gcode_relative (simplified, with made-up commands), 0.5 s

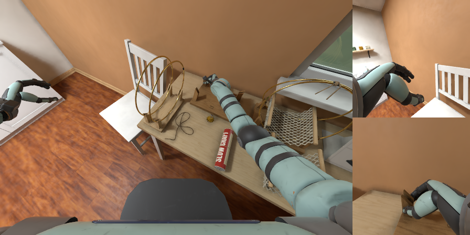R 749 -184 825, 52 46 -72, 77 -62 15, 15, tips 11 25 104, 15 52 104, 4 54 106. L 440 443 1041, 62 -35 -70, -74 -57 -37, 44, tips 12 -11 105, 18 -68 105, 3 -67 106. Base. Head 0 50. Camera 132 3 1357, 54 0 -84, 0 -100 0

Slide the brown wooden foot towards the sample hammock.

T1 G91 G1 X0.9 Y-2.2 Z0.1 A0.0 B0.0 C-1.0 S0.5
T2 G91 G1 X0.0 Y0.0 Z0.0 A0.0 B0.0 C0.0 S44.3
